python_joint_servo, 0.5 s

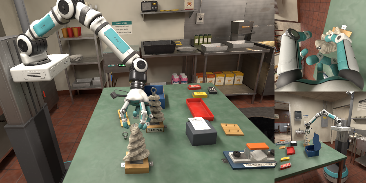R joints 23 56 80 -56 49 -29, 615 -399 206, -10 -64 -77, 67 53 -52, 54, tips 0 -49 146, 33 -11 147, -12 -17 93, -21 28 147, -47 -15 147. Torso joints 888. Base. Camera 654 -1022 633, -3 91 -41, 100 1 -5
arm.servo_j([0.393, 0.974, 1.389, -0.969, 0.859, -0.501])
arm.gripper.move(0.054)
arm.move_thumb(0.000, -0.049, 0.146)
arm.move_index(0.033, -0.011, 0.147)
arm.move_middle(-0.012, -0.017, 0.093)
arm.move_ring(-0.021, 0.028, 0.147)
arm.move_little(-0.047, -0.015, 0.147)
torso.move(0.888)
base.move(0.000, 0.000, 0.000)

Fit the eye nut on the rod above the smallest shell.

arm.servo_j([0.358, 0.892, 1.434, -0.932, 0.901, -0.521])
arm.move_thumb(0.000, -0.049, 0.147)
arm.move_index(0.033, -0.012, 0.147)
arm.move_middle(-0.012, -0.016, 0.093)
arm.move_ring(-0.020, 0.028, 0.147)
arm.move_little(-0.047, -0.016, 0.147)
